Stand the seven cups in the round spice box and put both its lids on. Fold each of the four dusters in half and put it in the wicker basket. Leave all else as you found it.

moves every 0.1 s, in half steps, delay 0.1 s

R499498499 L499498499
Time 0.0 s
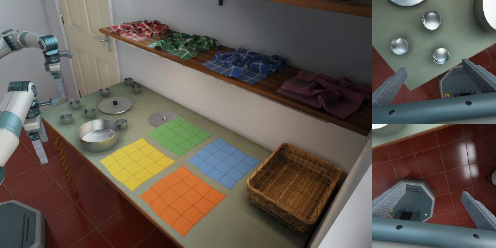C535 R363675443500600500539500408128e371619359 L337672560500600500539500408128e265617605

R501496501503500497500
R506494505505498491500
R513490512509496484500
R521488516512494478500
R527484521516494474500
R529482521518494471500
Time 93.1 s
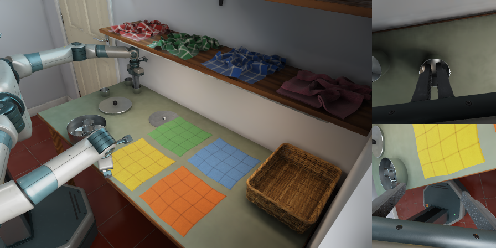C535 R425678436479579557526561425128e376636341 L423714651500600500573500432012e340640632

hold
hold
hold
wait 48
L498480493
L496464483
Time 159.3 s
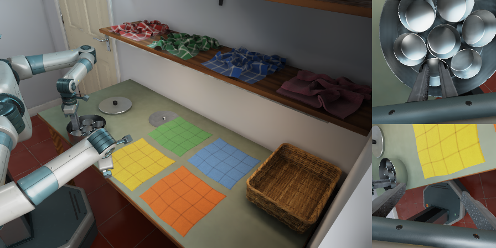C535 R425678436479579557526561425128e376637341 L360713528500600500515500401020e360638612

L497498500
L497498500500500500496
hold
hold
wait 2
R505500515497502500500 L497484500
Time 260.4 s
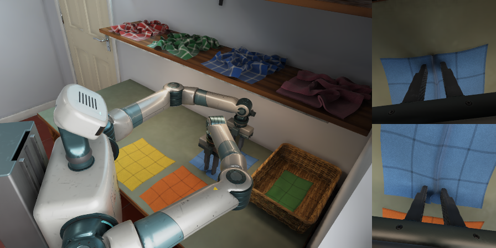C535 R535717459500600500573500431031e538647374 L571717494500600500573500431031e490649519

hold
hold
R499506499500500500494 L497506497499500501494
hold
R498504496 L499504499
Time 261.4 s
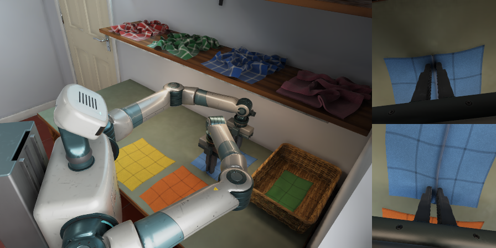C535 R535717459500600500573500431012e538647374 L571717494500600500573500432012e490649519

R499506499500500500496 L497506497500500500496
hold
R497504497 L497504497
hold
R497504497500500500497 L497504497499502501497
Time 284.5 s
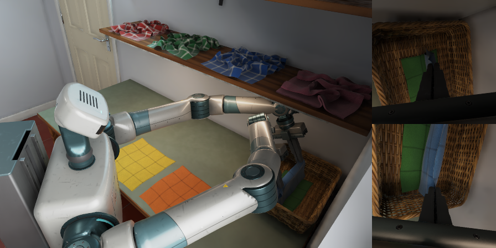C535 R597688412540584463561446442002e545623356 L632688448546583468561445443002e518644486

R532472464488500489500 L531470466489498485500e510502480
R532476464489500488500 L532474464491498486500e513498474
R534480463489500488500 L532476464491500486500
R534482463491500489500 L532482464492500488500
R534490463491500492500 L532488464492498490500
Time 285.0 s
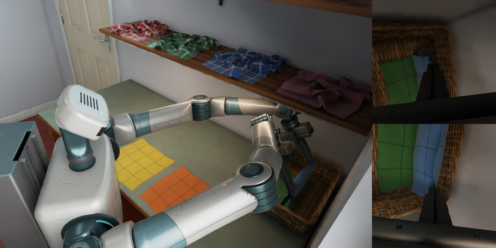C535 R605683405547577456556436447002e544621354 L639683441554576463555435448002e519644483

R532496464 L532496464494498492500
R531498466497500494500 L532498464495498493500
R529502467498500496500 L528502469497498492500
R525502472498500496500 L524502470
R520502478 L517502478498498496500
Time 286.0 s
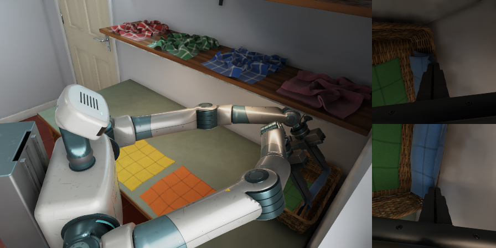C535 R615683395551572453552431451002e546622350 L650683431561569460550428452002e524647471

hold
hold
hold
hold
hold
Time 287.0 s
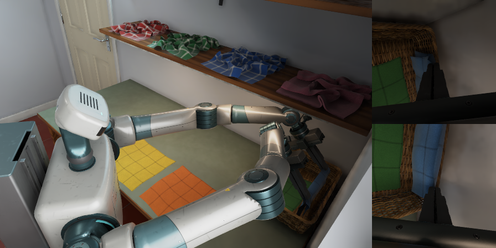C535 R614684396551572453553431451002e546622350 L648684432560570460551429452002e524647472

R474514520503502506500 L474514520505502507500
R474514520504500504500 L471514523505502507500
R473514521504500504500 L471514523505502507500
R473514521506500505500 L471514523505500507500
R471514523505500507500 L471514523506500508500
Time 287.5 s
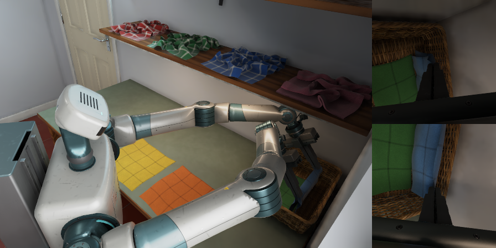C535 R609687401548575455554434448002e546623353 L644687437556574462554433449002e522648477

R471514523506500508500 L471514523506500508500
R471514523507500507500 L471514523506502508500
R473514521507500507500 L471512523506502508500
R473514521506500505500 L471512523506502508500
R473512521505502507500 L473512521506500508500
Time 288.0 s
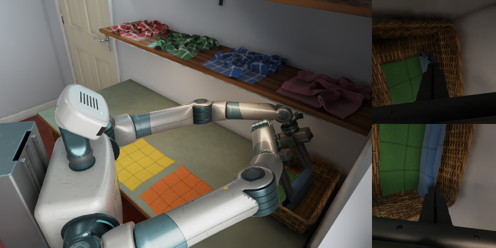C535 R604691406544579458558439446002e545625354 L638691442551578464557438446002e520648482

R473512521506502505500 L471512523506500508500e496496510
R471512523507500507500 L471512523506500508500e495496512
R471514523507500507500 L471512523506502508500e495498512
R471514523506500508500 L470510521506502508500e493500507
R471512523505500507500 L471510523506502508500e493498507
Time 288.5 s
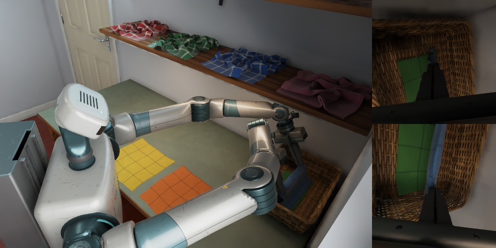C535 R598694411540583462560444443002e545626356 L632694448546583468561444443002e518647486

R474510520506500505500 L473510521
R477506517506500505500 L477508517506500505500
R482506511 L481504512504500504500
R488504508503500503500 L488502508
L492502503
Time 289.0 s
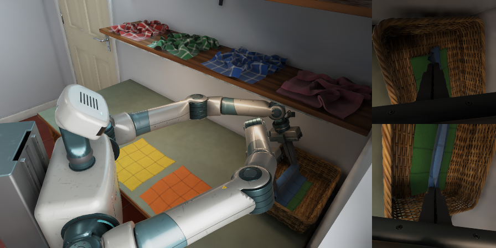C535 R593696416537586464562449441002e544628358 L628696452542586470562449441002e516647490

L494500500501500501500
hold
hold
hold
hold
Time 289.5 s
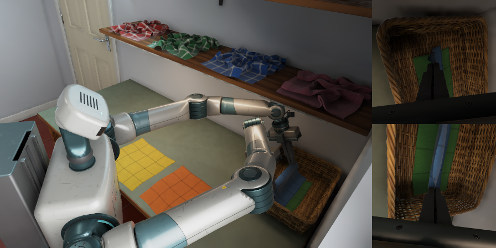C535 R593697417536586465563450440002e544629358 L627697453541587471563450440002e516647490

hold
L500498497
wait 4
R496500499501500501500 L497498500
R494502500 L496502502501500501500
R493506502503500503500 L492506503502500504500
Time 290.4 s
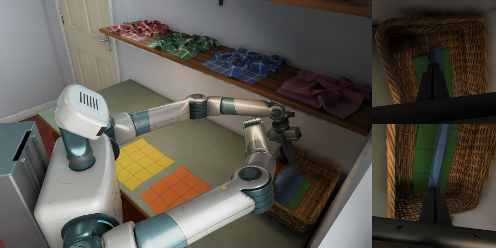C535 R593697417536586465563450440002e544629358 L627697453541587471563450440002e516647490

R492510503503500503500 L492508503503500506500
R492510503504500504500 L492510503
R490512505504500504500 L492510503504500504500
R492510503504500504500 L490512505
R490512505504500504500 L490510505504502504500
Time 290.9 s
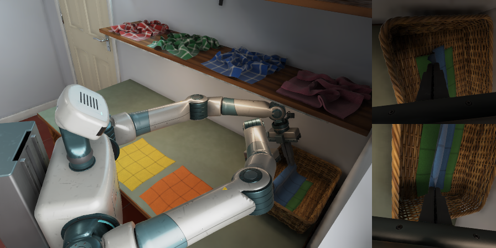C535 R591699418534588467564453439002e545630358 L626699454538588472564453440002e516647489

R492510503504500504500 L490510505
R492512503504500504500 L492510503503500506500
R492512503504500504500 L492510503503500506500
R492512503504500504500 L492510503503500506500
R492510503506500505500 L490510505504500504500
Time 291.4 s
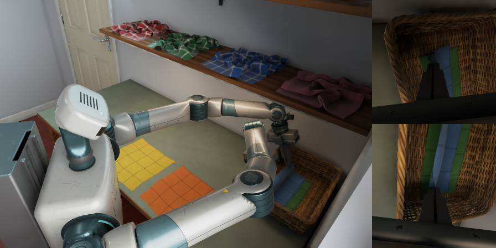C535 R590702419532590470565456438002e545632358 L624702455536590474565456438002e517648488

R492510503506500505500 L490512505506500505500
R492512503507500507500 L492512503507500507500
R492514503507500507500 L492512503507500507500
R492512503507500507500 L492512503509500508500
R492512503507500507500 L492512503509500508500
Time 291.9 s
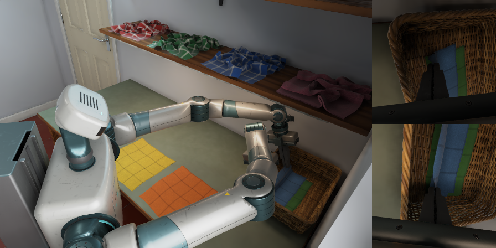C535 R589705420528592474567462436002e546634356 L623705457531592477567462437002e518648486

R490510505506500508500 L492510503509500508500
R492512503508500510500 L490510505507500507500
R493510502506500508500 L492508503506500505500
R494510500506500505500 L494508503506500505500
hold
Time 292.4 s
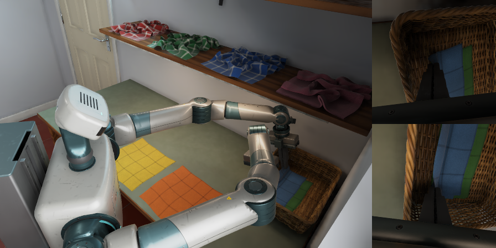C535 R587708422523595478569468435002e547636355 L622708458526595482569468435002e519647483

L496500499
hold
hold
hold
hold
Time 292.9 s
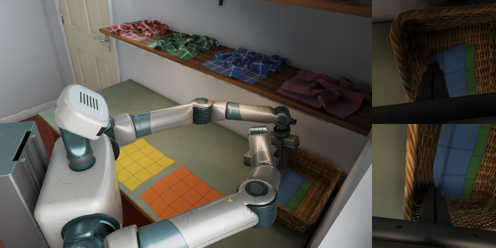C535 R587709422521596480569471434002e547637354 L621709458524596484569471434002e520647482

R497498497501500501500 L497498497501500501500
R496498499503500503500 L496500499503500503500
R494500500506500505500 L494500500504500504500
R494500500507500507500 L493500502506500505500
R493502502508500510500 L493500502507500507500
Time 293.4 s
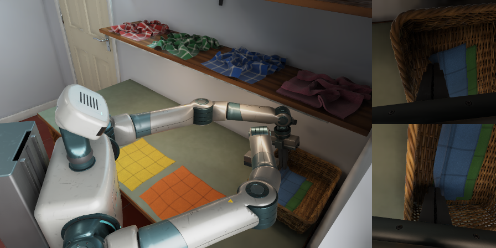C535 R587709422520596481570473434002e548637353 L621709458523596485570473434002e521647480

R493502502508500510500 L492502503509498508500
R494502500506500508500 L493502502509498508500
R496500502507500507500 L493500502507500507500
L494500503506500505500
R496500499504500504500 L494498500506500503500
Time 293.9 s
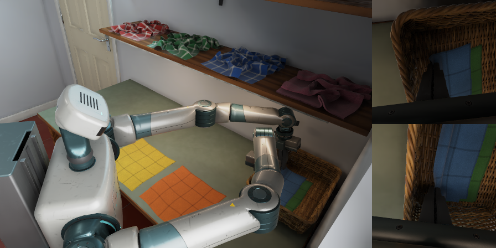C535 R586709423514598487571481433002e549638351 L620710459517598490571481433002e523646475

R496500499
L496498499
hold
hold
hold
R497498497500500500510 L497496497500500500510
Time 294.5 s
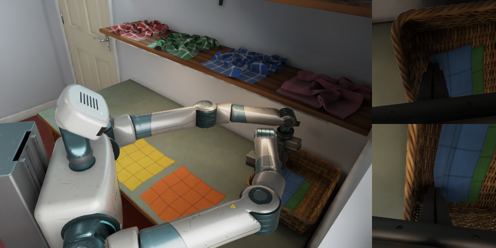C535 R586710423513598488572483432002e549639350 L620710459517598492572483432002e524646473

hold
hold
hold
R499498499500500500512 L496498499500500500512
hold
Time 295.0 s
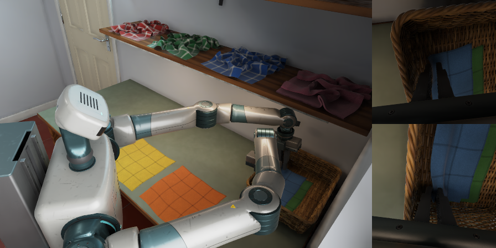C535 R585710423513598488572483432024e549639350 L620710459516598492572483433024e524646473

hold
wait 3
L494498497
hold
hold
hold
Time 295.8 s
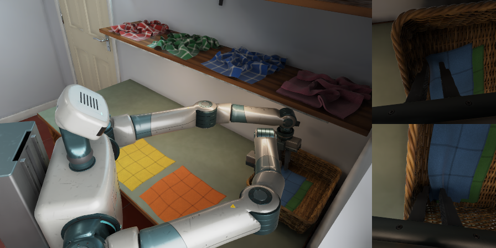C535 R585710423513598488572483432024e549639351 L620710460516598492572483433024e524646473

R500490497500500497500 L497488497499500499500
R500480497497500494500 L497478497496500496500
R501468496494500492500 L497466497493500493500
R498458496492500490500 L497458497492500490500
R500452497492500488500 L498452496491500489500
R498448496491500486500 L498446496488500486500
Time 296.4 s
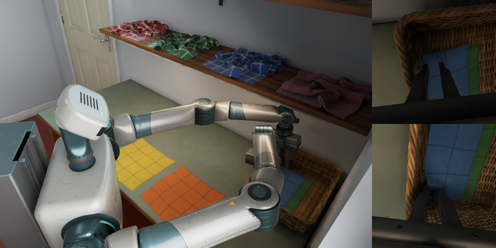C535 R586706423516598485571478433024e548636352 L620706459519597489571478433024e522645477

R498448496489498482500 L497446494484500482500e479488551
R497446497489496476503 L494446497481500480503
R494446500489496476500 L492448500478500477500
R490448502490496475500 L489448501478500477500
R490454502490498478500 L487452502479502478500
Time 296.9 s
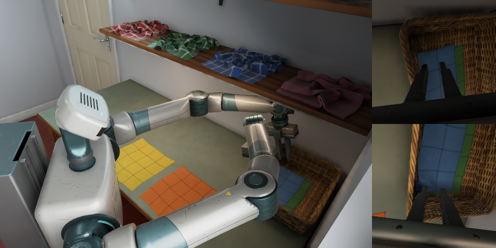C535 R586696423528594479568465436027e546628354 L620696459530593480568464436027e515642491

R487460502491498481500 L487458502482502481500
R489468501494498486500 L489468501485500487500
R492478500495498490500 L490478499488500489500
R494486497 L494486497
hold
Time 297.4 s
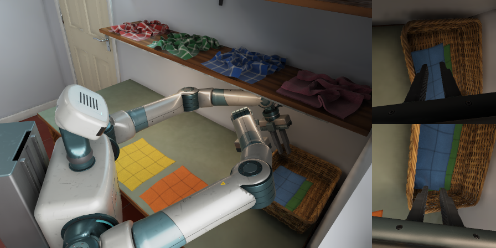C535 R584687424542587474563451440027e543621357 L618687460543584467561446443027e507645502

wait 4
L499498499
hold
hold
hold
R489490506504498498503 L490490508497500497503
R480482517508496500507 L480482517494500495507
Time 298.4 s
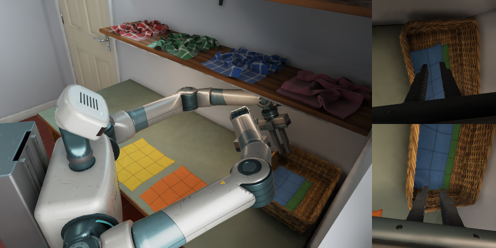C535 R583686424543586474563450440027e543621357 L618687460544583465560444443027e506645503

R466472531514494499500 L466472531490500491500
R455470541517494499504 L455468538488502489504
R444478544519494503500 L446476542
R434490540517496508504 L437486540496502499504e443504551
R424502528516498515500 L424500531502502507500
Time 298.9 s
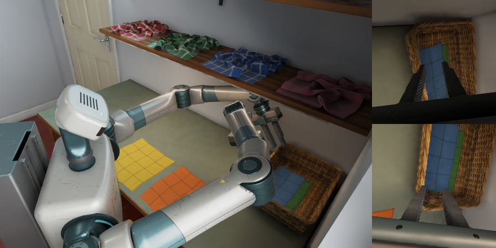C535 R577682430544588483565456438038e542618357 L611682467548578460557437446038e497647513

R413510516514500518503 L412508520506502511503
R404514505512502519500 L401514505509504514500
R396516495512502519503e515524481 L396516495511504515503
R396516490512502519500 L397516488512502516500
R401516484511502518500 L401514481512502516500
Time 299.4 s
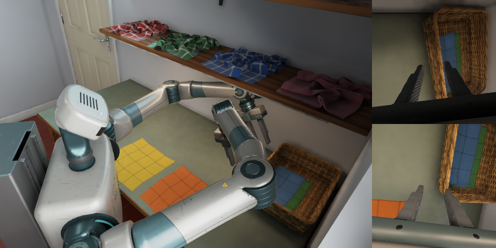C535 R558684434534594493569470435048e544619354 L593684471543582463560443443048e485647523

R405514479507502517500 L407514475512502516500
R407514475505502515503 L411514473512502516503e482486511
R408512471502500513500 L411512471514502518500e489484506
R409510466502500513500 L410510465514500518500e490480505
R409508464501500514500 L410508459515500516500
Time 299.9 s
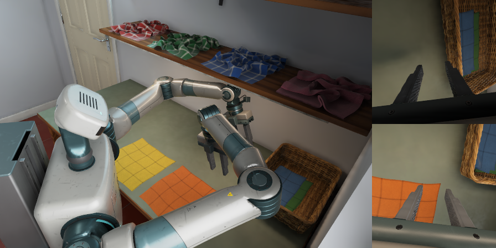C535 R540687431524597498571481432051e546623350 L575687467534589469565455439051e478644527

R409510461501502514500 L410508456515500516500
R409510458499502513500 L411508455515502516500
R410510456501502511504 L413510453512500516504
R411512455502500513500 L413512453512500516500
R414514455502500513500 L415512453514500515500
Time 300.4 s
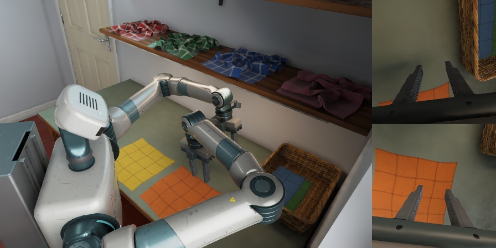C535 R518690422514599499572489432055e547625348 L554690458522596480569471434055e478640527

R417516455502500513500 L418514456515502516500
R420518457501502511500 L421516456515500516500e527484482
R424524459499500510500 L424524459514500515500e527490482
R429532460499500510500 L429530460512500514500e527494482
R430542461 L432542462512500514500
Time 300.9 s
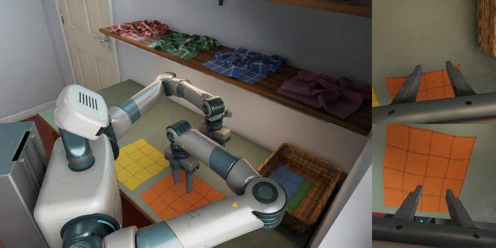C535 R501694413507600500572495431055e548628347 L537693448511599491572485432055e482637524

R434552462499500507500 L434550462511500512500
R443554465500500506500 L442554466509500511500
R452550470500500506500 L450552471508502510500
R463540478 L463540478506500508500
R474528484500500503500 L472530483505500507500
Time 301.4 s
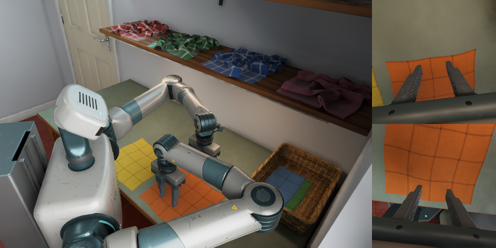C535 R489703407502600500573498431055e549635349 L525703442504600498573496431055e488640520

R485516489
hold
hold
hold
R499504499 L500504497
R499508499e503500494 L498508496
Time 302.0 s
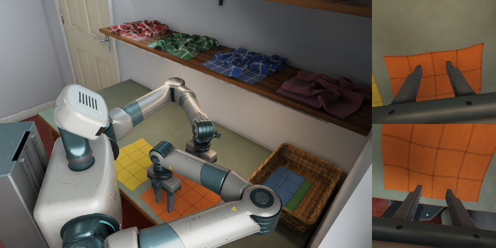C535 R485708404501600500573500431055e549638350 L520708440500600500573500431055e491641518

R497516497e501510499 L498516496
R498520496500500500500e503516497 L497520497
R498524496e504520496 L497524497
R498526496 L497526497
R499524499 L498524496
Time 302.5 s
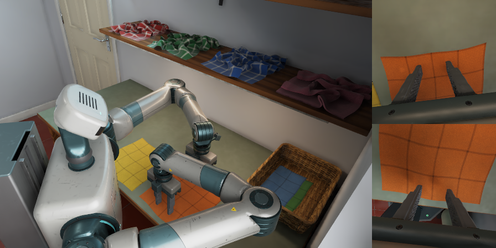C535 R485711404501600500573500431055e549640350 L520711439500600500573500431055e491644518

R499520499499500501500 L498520496
R499514499 L500514497
R499510499 L499510499
hold
L499502499
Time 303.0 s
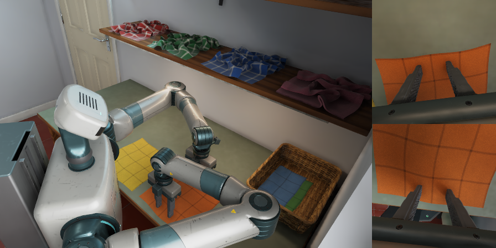C535 R485716404500600499573500431055e549644350 L520716439500600500573500431055e491647518

hold
hold
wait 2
R500502497 L499500499
R500504497 L499502499
L499504499
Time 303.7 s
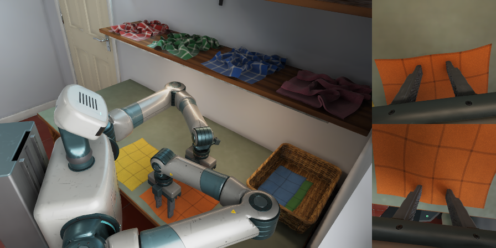C535 R485717404500600499573500431055e549644350 L520717439500600500573500431055e491647518

R497504497 L497504497
R497506497 L497506497
hold
R497504497
R497504497500500500494 L499504499499500501494
hold
R497502497
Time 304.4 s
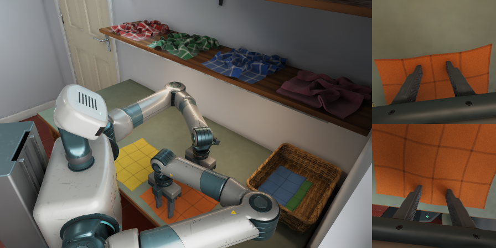C535 R485717404500600500573500431055e549644350 L520717439500600500573500431050e491647518

hold
hold
R499504499
R499504499500500500494 L499502499500500500494
hold
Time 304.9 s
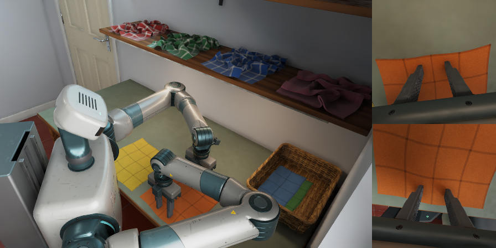C535 R485717404500600500573500431049e549644350 L520717439500600500573500431049e491647518

L499504499
R500502497
R500502497500500500493 L499504499500500500493
hold
R499504499500500500494 L497504497500500500493
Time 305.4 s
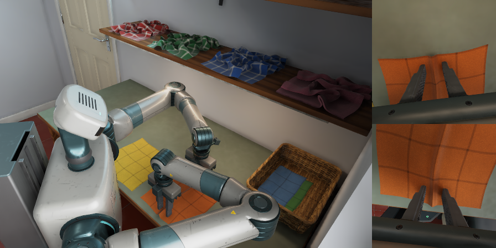C535 R485717404500600500573500431037e549644350 L520717439500600500573500431037e491647518

hold
R497504497500500500493 L497504497500500500494
hold
R498504496500500500493 L499504499500500500493
hold
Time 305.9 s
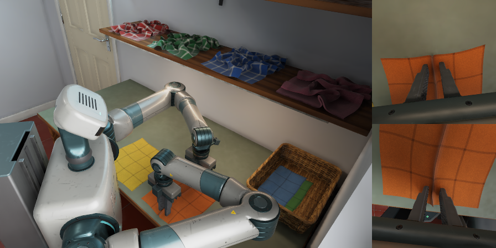C535 R485717404500600500573500431018e549644350 L520717439500600500573500431018e491647518

R500502497500500500494 L500504497500500500493
hold
R499504499500500500495 L500504497499500501496
hold
R499504499500500500497 L499504499500500500497
